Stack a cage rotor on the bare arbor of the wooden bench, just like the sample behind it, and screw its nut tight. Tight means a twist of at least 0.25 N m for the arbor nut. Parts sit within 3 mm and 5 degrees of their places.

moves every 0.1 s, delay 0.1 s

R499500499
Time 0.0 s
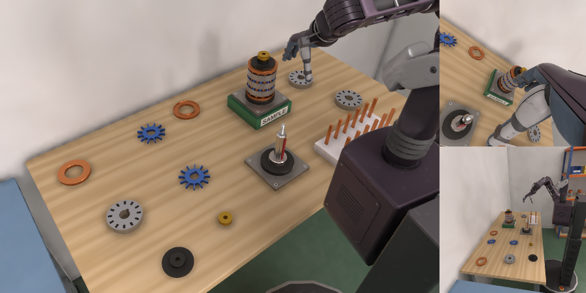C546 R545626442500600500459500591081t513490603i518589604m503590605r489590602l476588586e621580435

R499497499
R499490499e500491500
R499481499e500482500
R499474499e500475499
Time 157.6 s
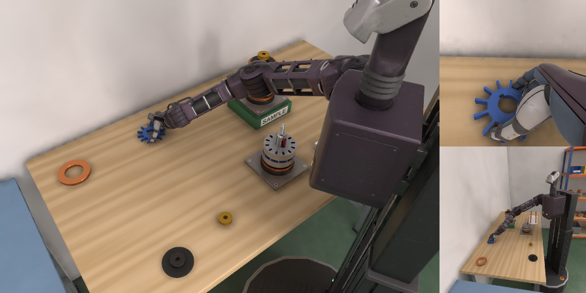C546 R438720483448585491484501599049t513497604i513581606m505537562r492534555l482533550e525654467

R501499499
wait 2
R501500499
R501501499
R501502499500501500500
R500499499500500500500t499500500
R500499499500500500500
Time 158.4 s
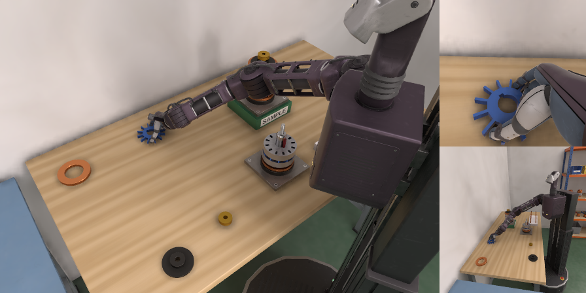C546 R438720483448585491485500599049t513497604i513581606m505537562r492534555l482533550e525654467

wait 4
Rt499502500
Rt500506500i500496500
hold
Rt500505500i500496500
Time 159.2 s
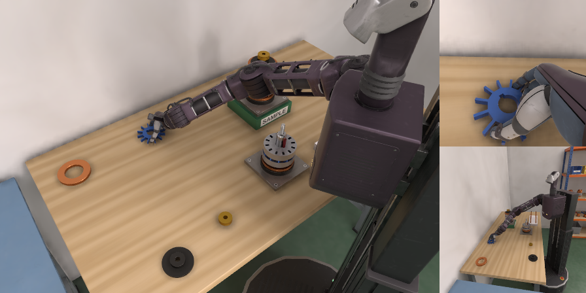C546 R438720483448585491484501599045t513500604i513579606m505537562r492534555l482533550e525654467

R501500499t499505500i499496500
Rt499505500i499495500
Rt499505500
Ri500495500
Rt499499500i500495500
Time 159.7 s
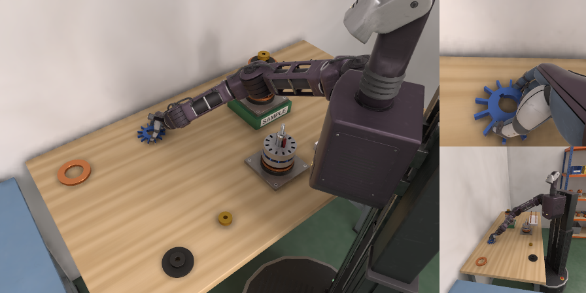C546 R438720483448585491484500599039t513505604i513575605m505537562r492534555l482533550e525654467

Rt499500500i500499500
Rt500513500i501488500m500500499r500500499l500500499
Rt501526497i502477498m500500497r500500497l501500498
Rt501532494i502469495
Rm500500497l501500498
R500500499t501531493i502469494m500500497r500500498l500500498
Rr500500498l500500498
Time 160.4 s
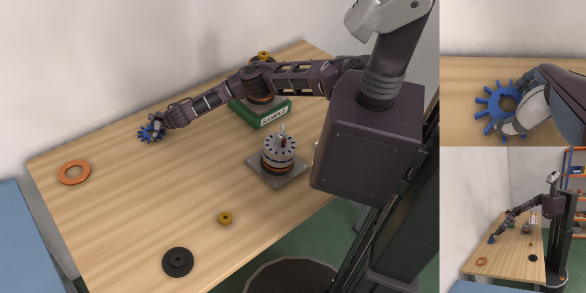C546 R438720483448585491484500599035t513508605i513573605m505537559r492534553l483533548e525654467

Rm500500497r500500498l500500498
hold
Rm500500498r500500498l500501498
R500499499m500500498r500500498
R500498499
R500496499m500501498r500501498l500501498
R501493499
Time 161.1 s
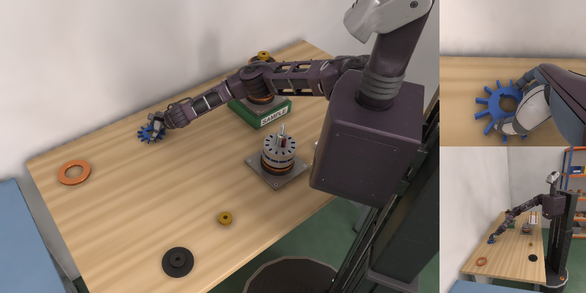C546 R438720483448585491484500599034t513508604i513573605m505537554r492534549l482534544e525654467

R501488499
R501482498
R500476499t503531494r499501499
R500476499
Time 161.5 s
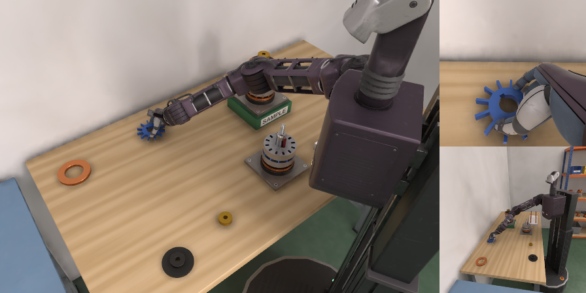C546 R438715483448585491484500599035t512508604i513573605m505538553r492535547l482535543e526652469

R500480499
R501488499
hold
hold
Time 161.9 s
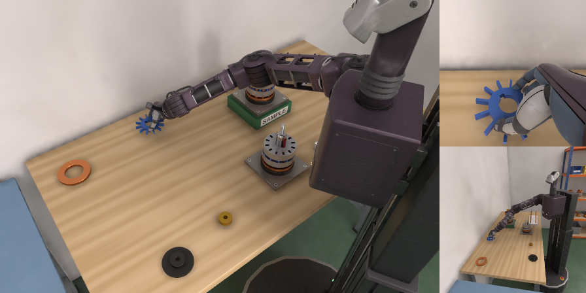C546 R438709483448585491484501599035t512508605i513573605m505538553r491536547l482535543e527648473

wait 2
R500498498e501505499
Re504511498
Re506516497
Re506517496
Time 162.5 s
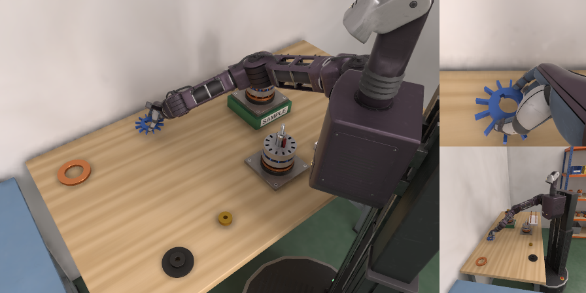C546 R437709483448585491484501599035t512508605i513573605m505538553r491536547l482535543e528650472

Re506515496
R501499499
hold
hold
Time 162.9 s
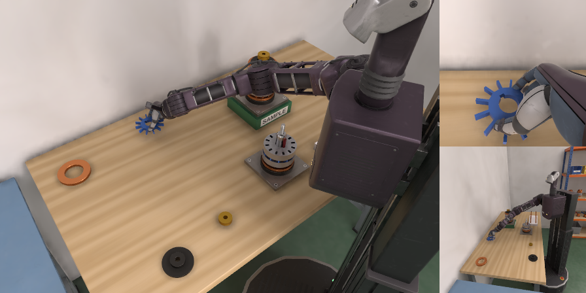C546 R438709483448585491484501599035t512508605i512573605m505538553r491536547l482535543e530656471

R505496496500496500500t504531493r500501500
R510494493500492500500
R517490489501486500500
R521488487500481500500
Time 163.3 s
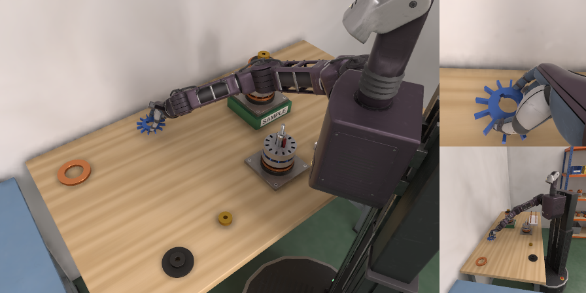C546 R440708481449585488478501597035t514508605i512573605m505538553r491536547l482535543e532655473

R523486485500478500500
R523486485500477500500
R523487484500477500500
R522487484500477500500
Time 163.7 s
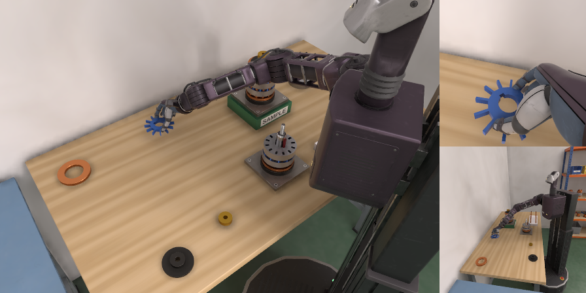C546 R449703475454585474451500587035t514508605i512573605m505538553r491536547l482535543e543653483

R522486484500478500500
R522485484500478500500
R523486484499477500500
R523486484499477500500e518479513
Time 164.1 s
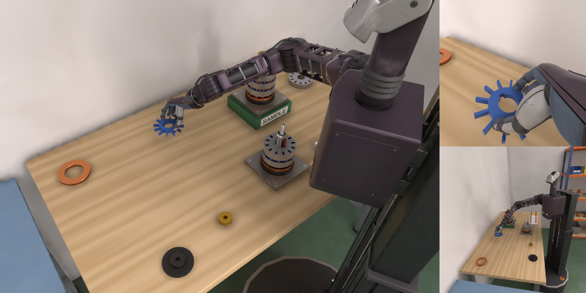C546 R458699469464585462428500569035t514508605i512573605m505538553r491536547l482535543e553648490

R522486484500478500500e515476512
R522486484500478500500e513477510
R522486484500477500500
R522486484499477500500
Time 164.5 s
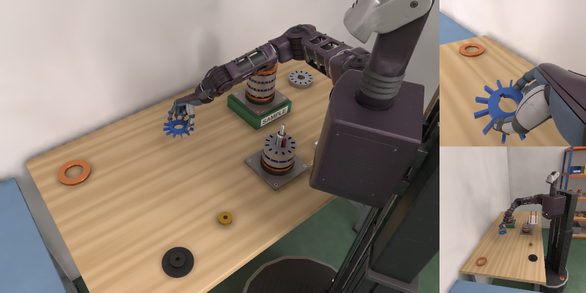C546 R467694463477585453410500545035t514508605i512573605m505538553r491536547l482535543e559640494

R521486483500477500500t501531493
R521486484500478500500
R521486483500478500500
R522486483499477500500
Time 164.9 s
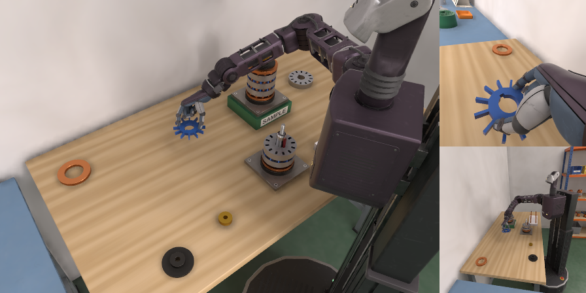C546 R476689457492585448401500516035t513508605i512573605m505538553r491536547l482535543e563633497

R521486482499477500500
R522486482500477500500
R521486482500478500500
R521486483500478500500
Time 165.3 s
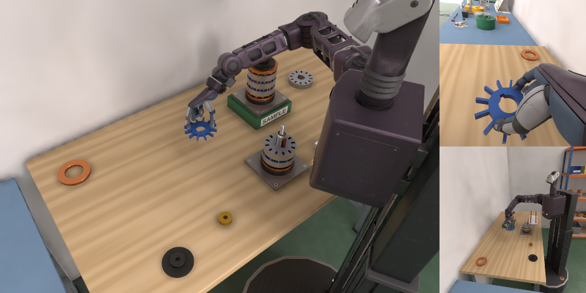C546 R485684451507585448401500486035t513508605i512573605m505538553r491536547l482535543e566632497

R521486483500478500500
R521486482500477499500
R521487482500477499500
R521487482500478499500
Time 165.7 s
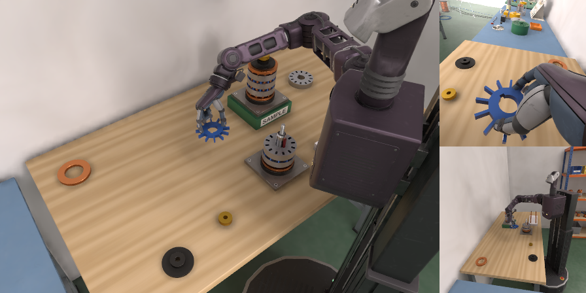C546 R494680445523585453410500457035t513508605i512573605m505538553r491536547l482535543e566632497

R521486482499478500500e495494500
R522486482499477500500
R522486482500478500500
R522487482500478499500
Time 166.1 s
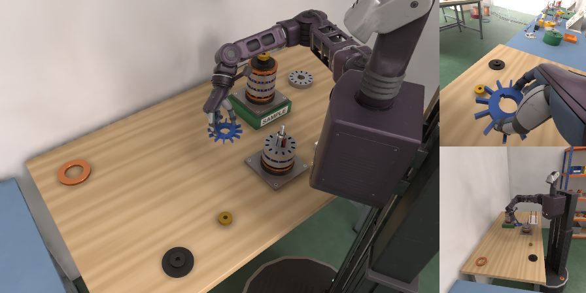C546 R502675439535585462427500432035t513508605i512573605m505538553r491536547l482535543e564630497

R521487481500478499500
R521487481500478500500
R522487481500478500500
R522487482500478500500
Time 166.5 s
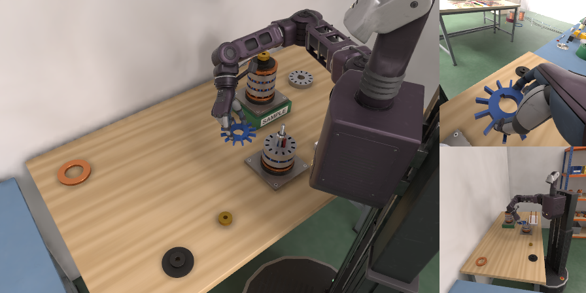C546 R511670433545585474449500414035t513508605i512573605m505538553r491536547l482535543e560630496

R522487482500478499500
R521487482500479499500e484490496
R518489485500482499500e485486496
R514492488500487500500e489484497
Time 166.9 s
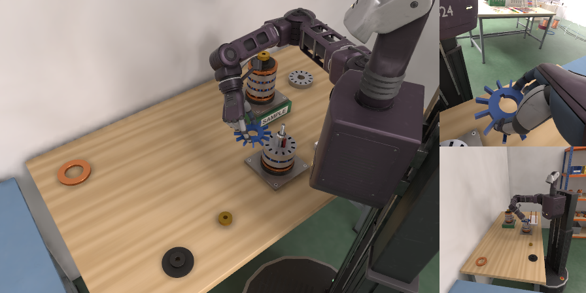C546 R520665427551585488476501403035t513508605i512573605m505538553r491536547l482535543e554628495

R508495493500493500500
hold
hold
hold
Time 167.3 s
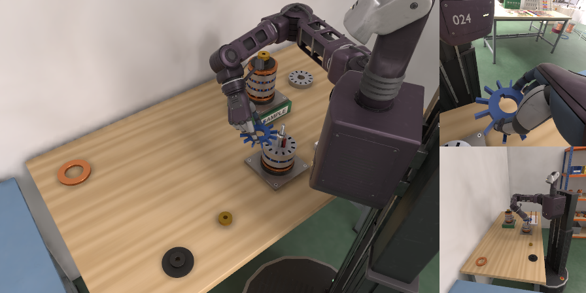C546 R523664425552585493485501401035t513508605i512573605m505538553r491536547l482535543e551624494

hold
B500499495
B499495482
B499490463
B498485447
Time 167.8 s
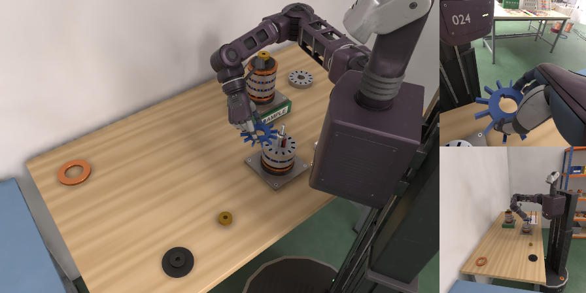C546 R524664426552585492483501401035t513508605i512573605m505538553r491536547l482535543e554624495

B497483438
B497483438
B498486446
B498490460
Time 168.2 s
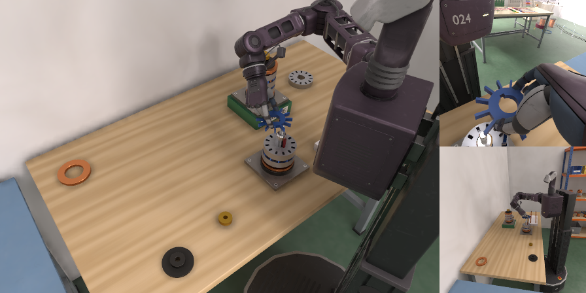C546 R536664441550585483468500405035t513508605i512573605m505538553r491536547l482535543e577624503

B499494479
hold
hold
hold
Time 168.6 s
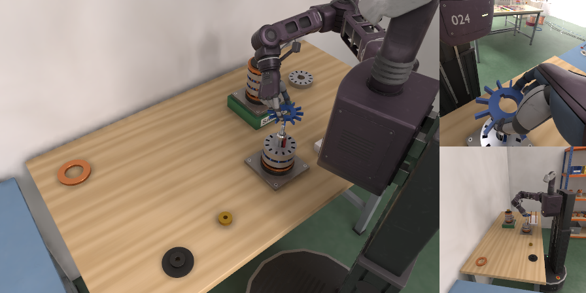C546 R543664446548585480460500408035t513508605i512573605m505538553r491536547l482535543e587624506

hold
hold
R502507500500500501500
R503515501501500503500
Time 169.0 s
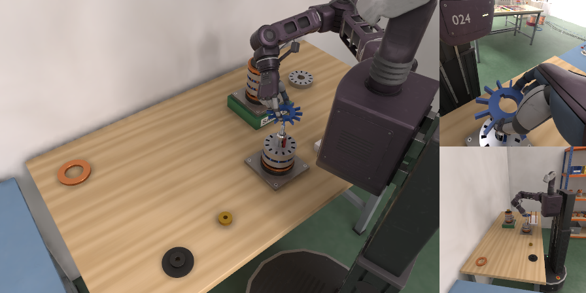C546 R542664446549585480461501408035t513508605i512573605m505538553r491536547l482535543e587624505

R503523501501500503500
R503525500
R501526499500500501500
R500524499
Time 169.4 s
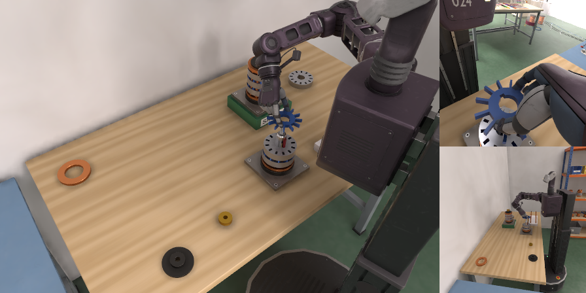C546 R543672446546587480461500408035t513508605i512573605m505538553r491536547l482535543e589628506

R499519499
R500514499
hold
R500502498
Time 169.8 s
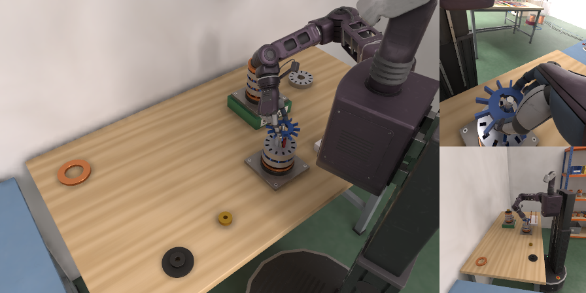C546 R543680447546587480461499408035t513508605i512573605m505538553r491536547l482535543e589632505

hold
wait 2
R500500499
R500501499
R499503499
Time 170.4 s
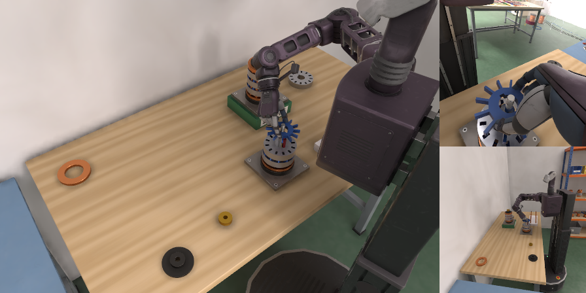C546 R543681446545587480461500408035t513508605i512573605m505538553r491536547l482535543e589633505

R499503499
R499504499
R500504499
R500504499
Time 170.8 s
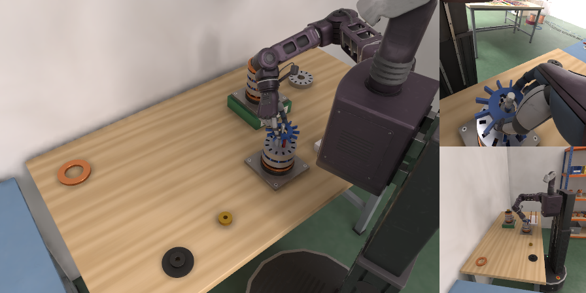C546 R543682447546587480461500408035t513508605i512573605m505538553r491536547l482535543e589633505

R500503499
R499503499e498498500
R499503499
R499503499
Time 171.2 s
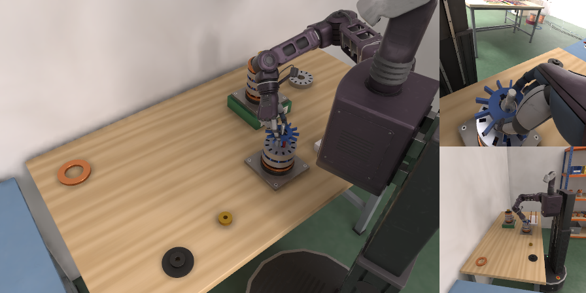C546 R543684447545587480461499408035t513508605i512573605m505538553r491536547l482535543e588634505

R500503499
R500504499
R500504499
R500503499
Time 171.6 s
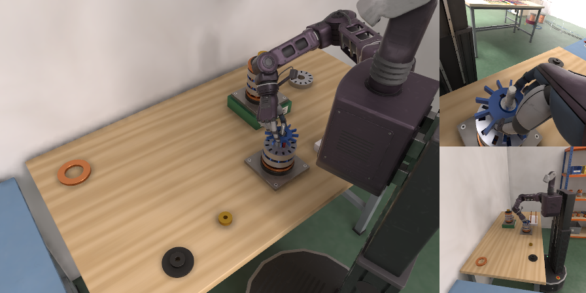C546 R543686447546587480461500408035t513508605i512573605m505538553r491536547l482535543e588634505

hold
hold
hold
R500503499
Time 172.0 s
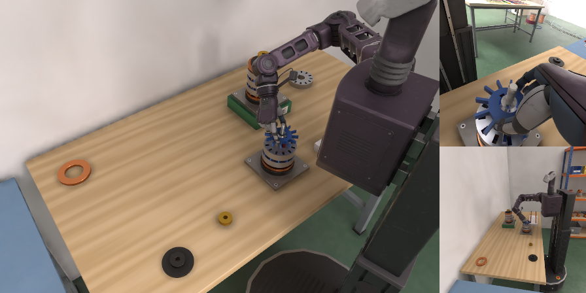C546 R543687447545587480461500408035t513508605i512573605m505538553r491536547l482535543e588635505

R500507498
R500511498
R500513499
R500512499501499500500
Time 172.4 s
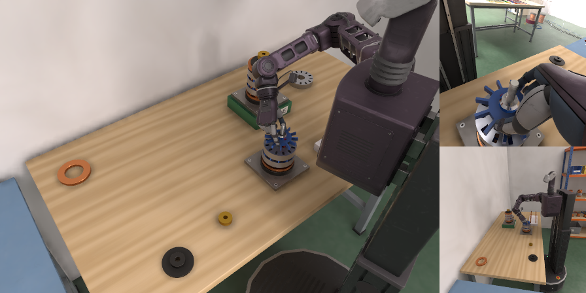C546 R543689446545587480461499408035t513508605i512573605m505538553r491536547l482535543e588636504

R500509499
R500506498
R500504499
hold
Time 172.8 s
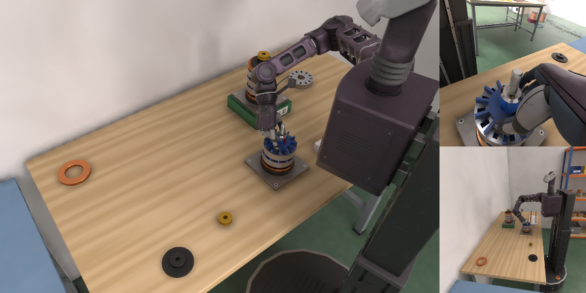C546 R543694447546587481462500408035t513508605i512573605m505538553r491536547l482535543e587638504

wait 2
Rt501516498i501484499
Rt500501500i500500501
R500498499t500498500i500502500
R500496499t500496500i500504500
R500491499t500488499i500509499m500499502r500500501l500500501
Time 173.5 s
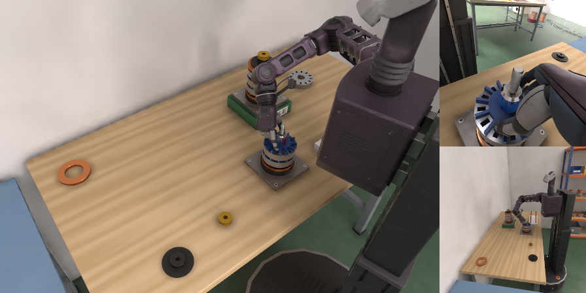C546 R543694447546587481462500408038t512506605i512576606m505538553r491536547l482535543e587638504

R500483499t500490500i500509500m500500505r500500503l501498502
R500468499t500494500i500502500m500500505r500499503l500499504
R500455498t501500500m500500505r500498506l500499503e504476504
R499451499t500502500m500500504
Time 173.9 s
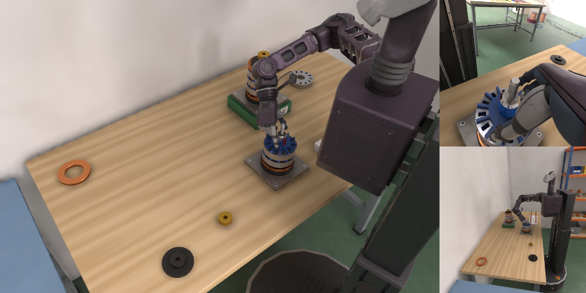C546 R543688447546587481461500408052t512496604i512584605m505537557r491536549l482533545e588635505

R500458499m500499504r500500503l500500501
R500475499499500499500r500500502l500500501
R500489499
Rm500500501l501500501
